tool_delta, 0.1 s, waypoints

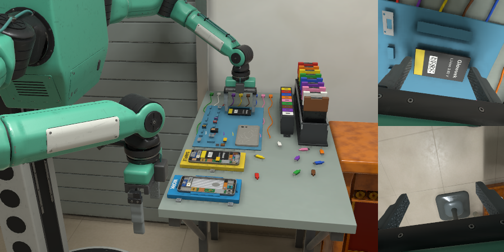R -100 517 733, 0 100 0, 18 0 98, 110. L 179 636 1557, -1 100 0, 99 1 -17, 93. Base. Camera 666, -1 41 91, 100 3 0

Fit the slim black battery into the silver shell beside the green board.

R500500500500500500500 L500500504500500499500 B500500500
